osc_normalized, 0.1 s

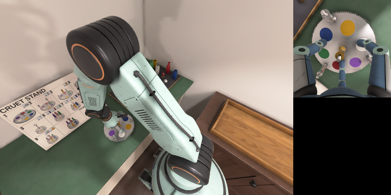R 361 30 833, -6 -23 -97, -31 93 -20, 78, tips 0 -52 146, 43 25 146, -34 20 145. Base. Camera 22 152 1504, 41 -47 -78, -76 -65 0

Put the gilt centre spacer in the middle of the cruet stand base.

[0.000, 0.000, 0.000, 0.000, 0.000, 0.000, -0.36, 0.000, 0.000, 0.000, 0.000, 0.000, 0.000, -0.015, 0.010, -0.004, 0.000, 0.000, 0.000]
